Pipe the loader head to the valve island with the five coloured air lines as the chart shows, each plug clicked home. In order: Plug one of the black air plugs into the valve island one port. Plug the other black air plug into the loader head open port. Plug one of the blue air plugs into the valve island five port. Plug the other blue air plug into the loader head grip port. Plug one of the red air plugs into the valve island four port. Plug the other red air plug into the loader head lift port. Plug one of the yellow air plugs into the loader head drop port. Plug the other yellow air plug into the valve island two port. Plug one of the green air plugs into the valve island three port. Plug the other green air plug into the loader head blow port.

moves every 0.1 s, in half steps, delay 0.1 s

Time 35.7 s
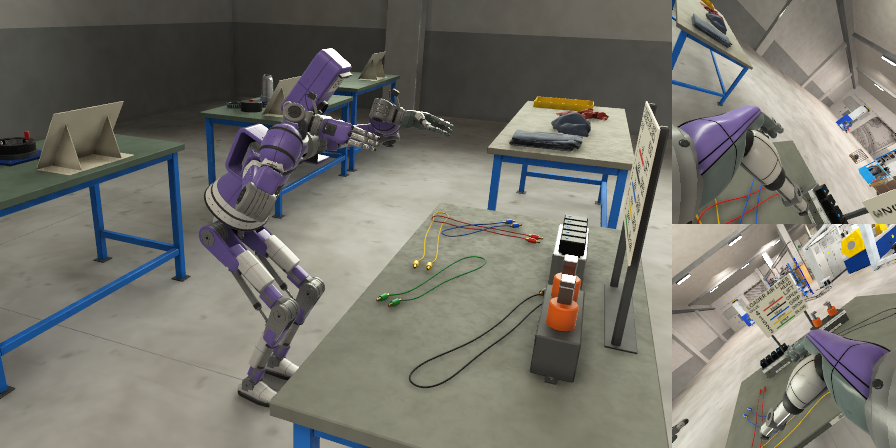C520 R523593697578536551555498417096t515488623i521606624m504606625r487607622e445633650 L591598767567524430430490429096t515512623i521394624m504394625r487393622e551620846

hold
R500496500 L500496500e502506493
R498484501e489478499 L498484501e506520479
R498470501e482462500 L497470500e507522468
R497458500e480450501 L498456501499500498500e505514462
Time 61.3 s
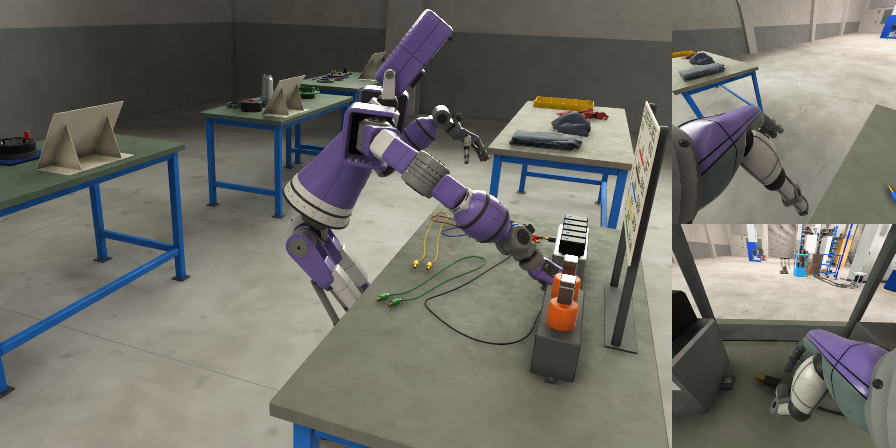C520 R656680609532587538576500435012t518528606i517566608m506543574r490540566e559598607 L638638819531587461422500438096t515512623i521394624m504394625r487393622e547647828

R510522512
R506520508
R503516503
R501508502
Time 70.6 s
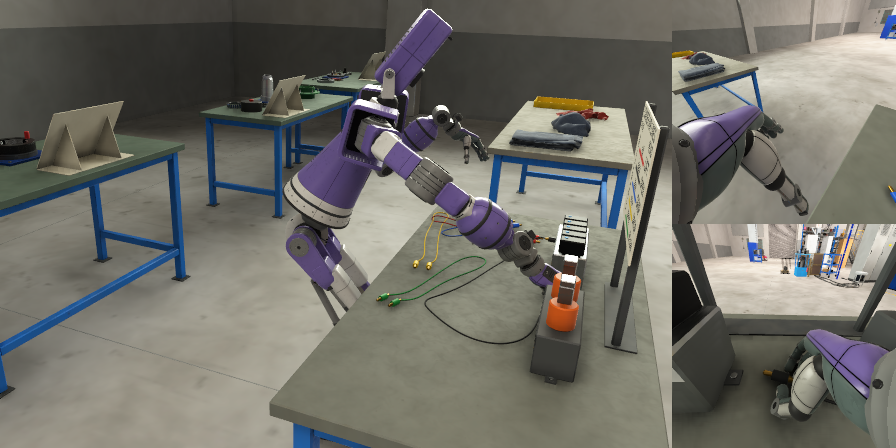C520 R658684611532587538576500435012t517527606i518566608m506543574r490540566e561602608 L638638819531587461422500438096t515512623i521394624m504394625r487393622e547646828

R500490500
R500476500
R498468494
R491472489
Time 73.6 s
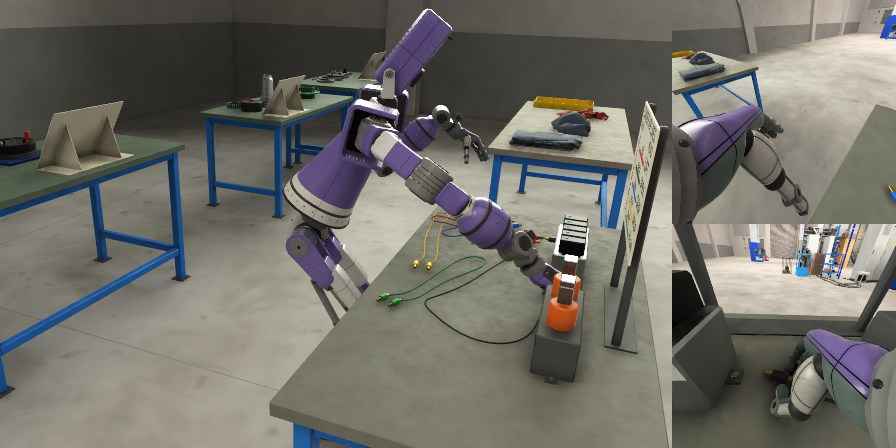C520 R658683612532587539577500436012t517527607i518566608m506543574r490540566e561601608 L638638819531587461422500438096t515512623i521394624m504394625r487393622e547646828

R492466491
R483474483
R481484477
R482492479
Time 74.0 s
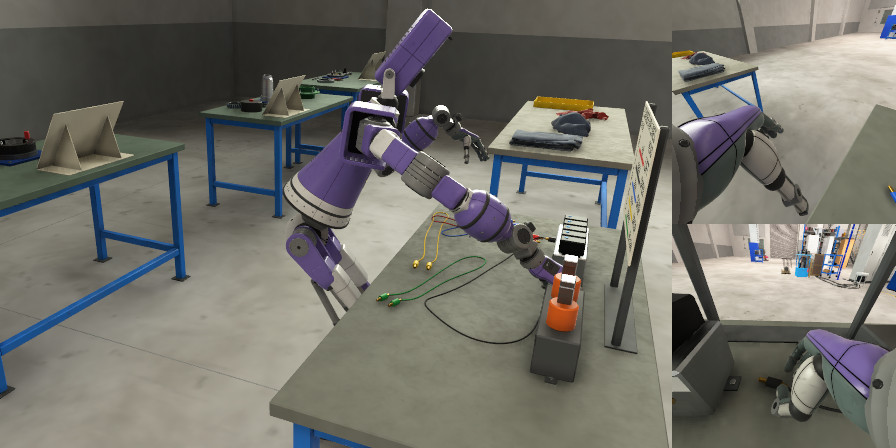C520 R655677608532587538577500436012t517527606i518566608m506543574r490540566e558597606 L638638819531587461422500438096t515512623i521394624m504394625r487393622e547646828

R486494483
R490494488
R494498492
hold
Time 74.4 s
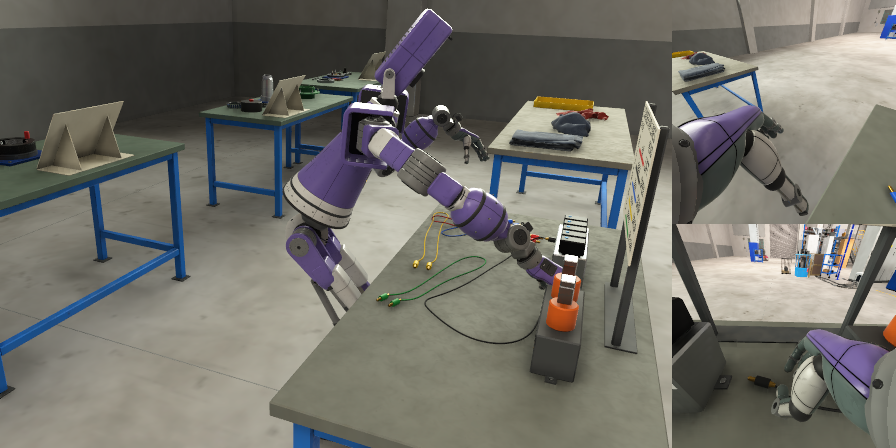C520 R653676605532587539577500436012t517527606i518566608m506543574r490540566e556595605 L638638819531587461422500438096t515512623i521394624m504394625r487393622e547646828

hold
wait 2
R509506511
R517514520500498500500
R519518523
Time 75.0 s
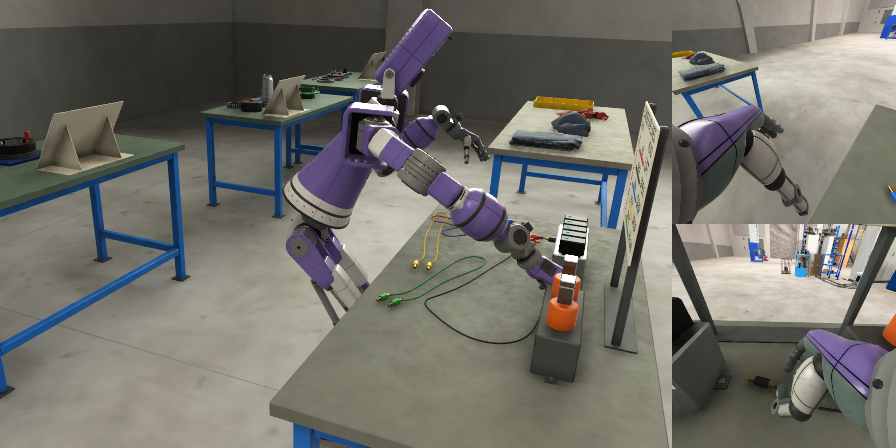C520 R654677607532587539577500436012t517527606i518566608m506543574r490540566e558596606 L638638819531587461422500438096t515512623i521394624m504394625r487393622e547646828

R519520520500498500500
R514522517
R510522512
R505518506
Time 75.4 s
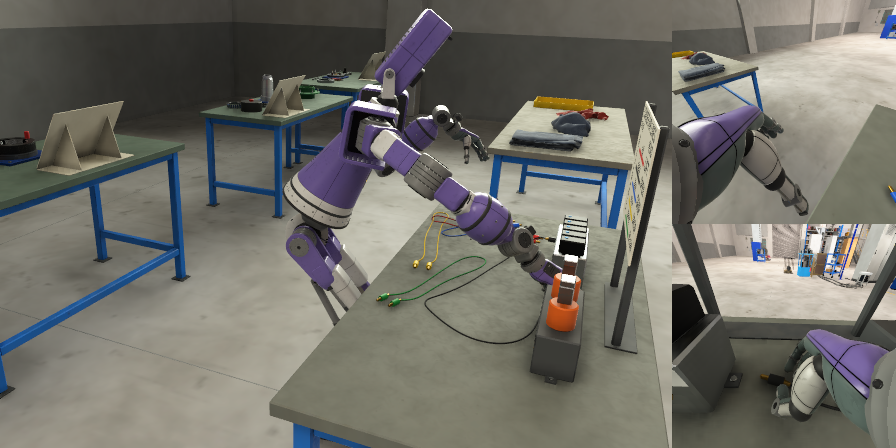C520 R658682611531587539578500437012t517527606i518566608m506543574r490540566e561600608 L638638819531587461422500438096t515512623i521394624m504394625r487393622e547646828

R503514503
R500510500
hold
hold
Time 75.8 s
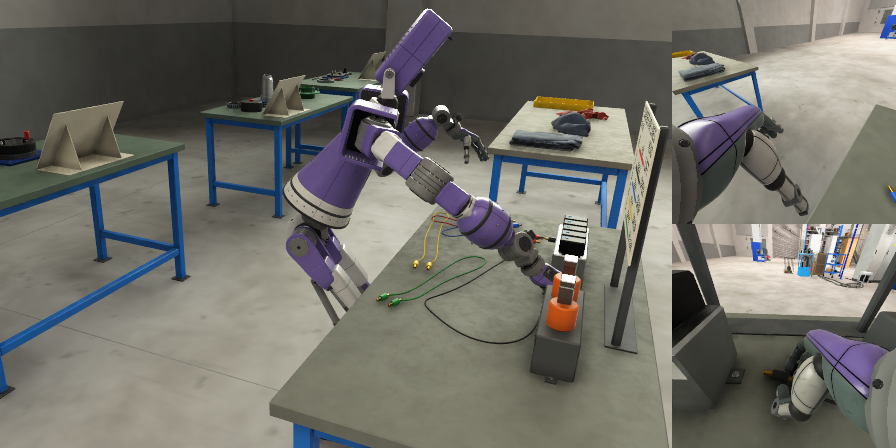C520 R658684612531587539578500437012t517527606i518566608m506543574r490540566e562601609 L638638819531587461422500438096t515512623i521394624m504394625r487393622e547646828

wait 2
R500486500t501500500
R499470498
R492464491
R483474483t499500500e487472490
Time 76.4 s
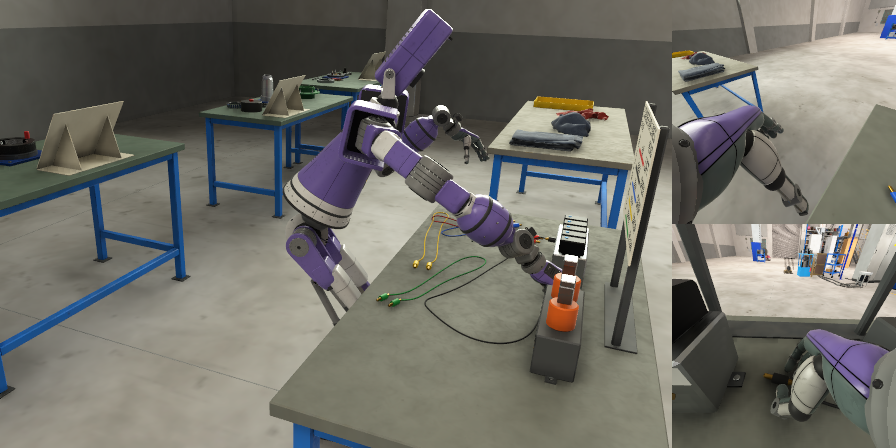C520 R658680612531587539578500437012t518527606i518566608m506543574r490540566e560598607 L638638819531587461422500438096t515512623i521394624m504394625r487393622e547646828

R482482476
R484490477
R485496482
R490498488e486502496
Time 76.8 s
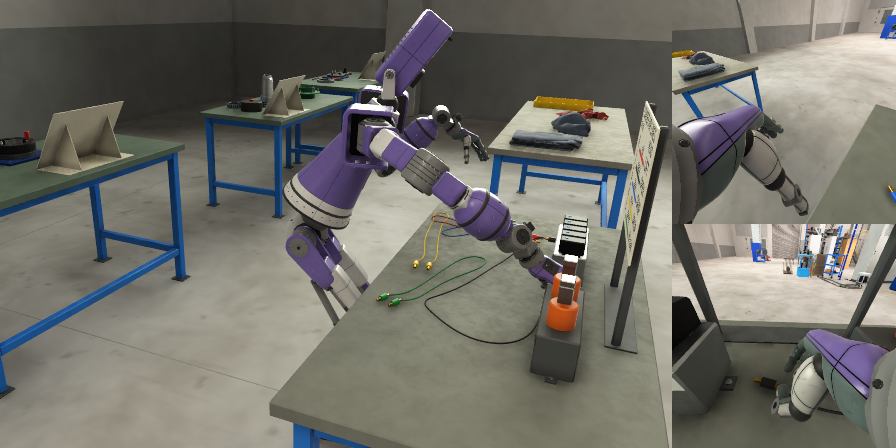C520 R654676607531587539578500437012t517527606i518566608m506543574r490540566e557594606 L638638819531587461422500438096t515512623i521394624m504394625r487393622e547647828

R495498494
R497500497
hold
hold
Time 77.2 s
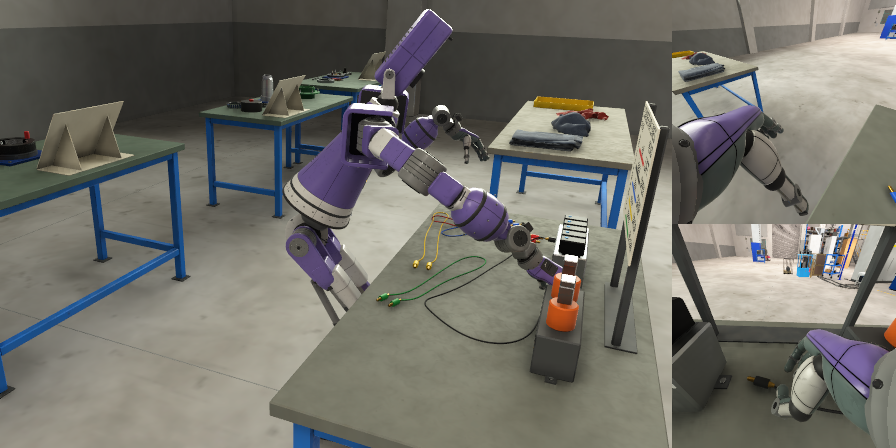C520 R653676605531587539578500437012t517527606i518566608m506543574r490540566e556595605 L638638819531587461422500438096t515512623i521394624m504394625r487393622e547647828

hold
R508506509
R517512520499498498500
R521518525
R519520523
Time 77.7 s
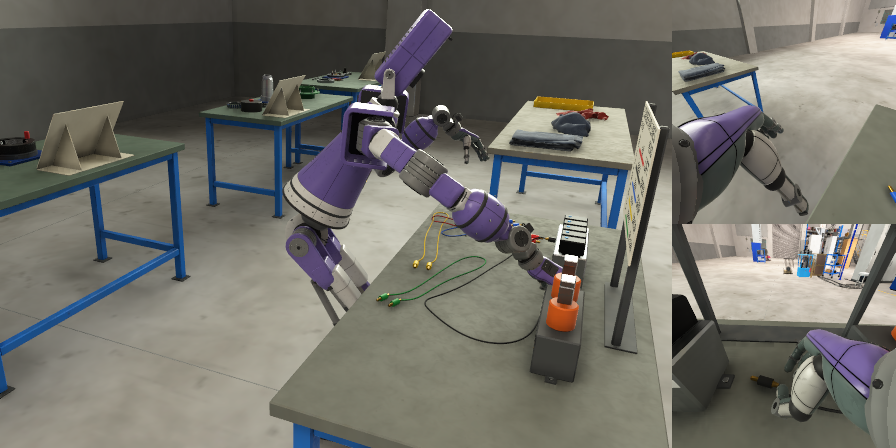C520 R655678608531587539578500438012t517527606i518566608m506543574r490540566e559598606 L638638819531587461422500438096t515512623i521394624m504394625r487393622e547647828

R513520515
R509522511
R505520506
R503516503
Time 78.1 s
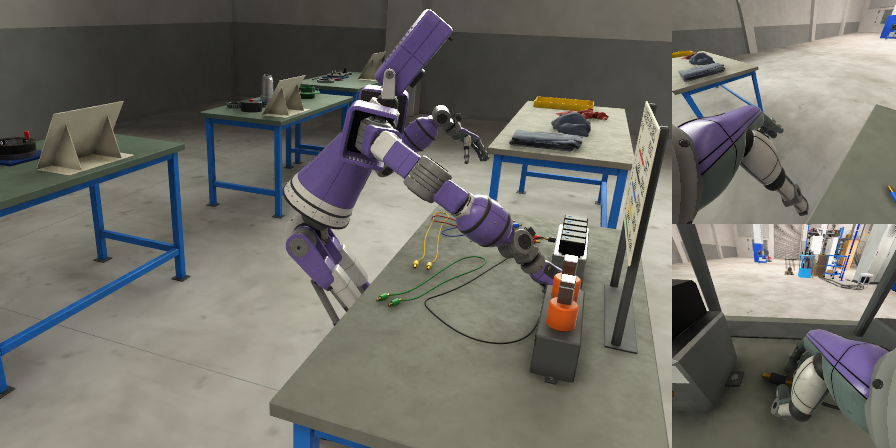C520 R658683612531587539579500438012t517527606i518566608m506543574r490540566e561602608 L638638819531587461422500438096t515512623i521394624m504394625r487393622e547647828

R501508502
hold
Rt500500501
hold
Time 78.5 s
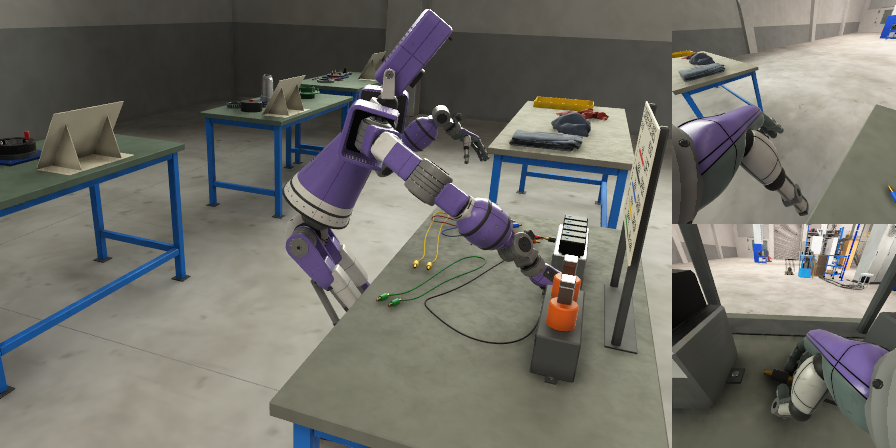C520 R658684612531587539578499438012t517528606i518566608m506543574r490540566e561602608 L638638819531587461422500438096t515512623i521394624m504394625r487393622e547647828

Rt500499501
hold
hold
R500486500
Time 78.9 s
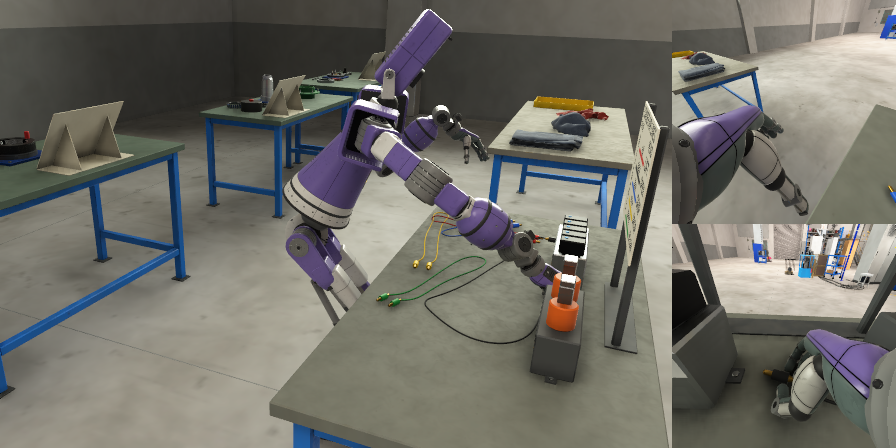C520 R658684612531587539578499438012t517528606i518566608m506543574r490540566e561602608 L638638819531587461422500438096t515512623i521394624m504394625r487393622e547647828

R499470498
R491466489
R485474482
R482484479
